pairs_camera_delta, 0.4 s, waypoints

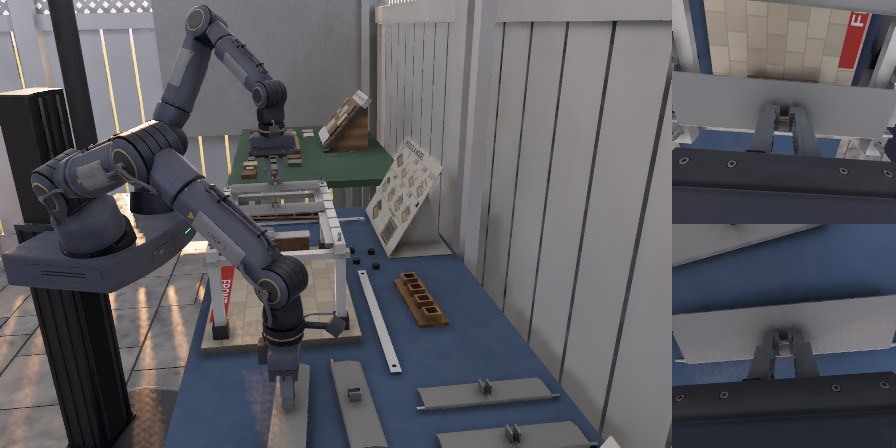R -83 300 924, 2 94 35, 1 35 -94, 17. L -163 -119 1424, 2 93 36, -99 6 -9, 17. Base. Camera 1428, -2 -94 -35

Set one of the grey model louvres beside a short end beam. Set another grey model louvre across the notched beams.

R: position x=-17 y=-146 z=+7 rotation rx=+0.7 ry=+24.9 rz=+9.3 grip=-17 | L: position x=+0 y=+0 z=+0 rotation rx=-0.1 ry=+0.0 rz=+0.0 grip=-17 | base forward=+0 left=+0 turn_left=+0.0
